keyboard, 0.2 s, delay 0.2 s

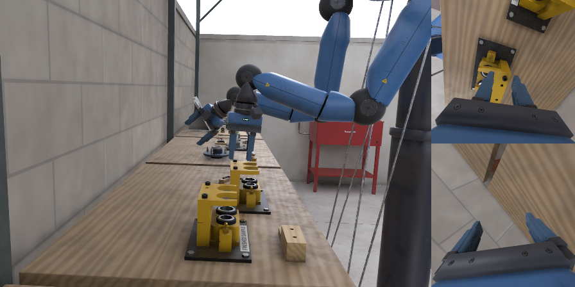R -79 179 1476, -71 66 24, 50 71 -49, 94. L 76 192 1061, -7 100 1, -99 -7 -7, 40. Base. Camera 348, 0 15 99, 100 -3 0

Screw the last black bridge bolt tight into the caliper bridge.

L> d25 r2 s33 q3 j9 x1
